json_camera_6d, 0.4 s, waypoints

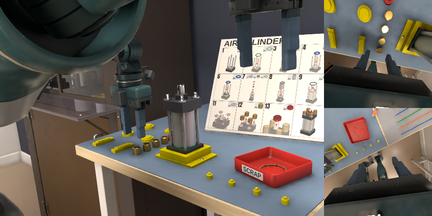R 162 -74 527, 9 97 23, 48 16 -86, 78. L -72 60 876, 7 97 23, 68 12 -72, 46. Base. Camera 310, -8 -97 -22
{"right": {"position": [0.162, -0.074, 0.527], "rotation": [0.870, -0.189, 0.455, 0.485, 0.160, -0.860], "gripper": 0.078}, "left": {"position": [-0.072, 0.060, 0.876], "rotation": [0.727, -0.210, 0.654, 0.683, 0.124, -0.720], "gripper": 0.046}, "base": [0.000, 0.000, 0.000]}

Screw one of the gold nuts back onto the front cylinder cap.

{"right": {"position": [0.162, -0.074, 0.527], "rotation": [0.870, -0.188, 0.456, 0.485, 0.155, -0.861], "gripper": 0.078}, "left": {"position": [-0.070, 0.070, 0.876], "rotation": [0.722, -0.214, 0.658, 0.688, 0.116, -0.717], "gripper": 0.038}, "base": [-0.001, 0.000, 0.000]}
